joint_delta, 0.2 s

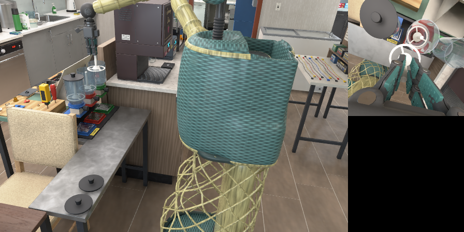R joints 146 46 23 93 -53 -73 20, 750 -456 491, -1 1 -100, -1 -100 -1, 13. Torso joints 728. Base. Camera 126 1157 952, 6 -88 -46, -99 -10 4

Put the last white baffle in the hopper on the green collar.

R471502500416503479454487 B500500500
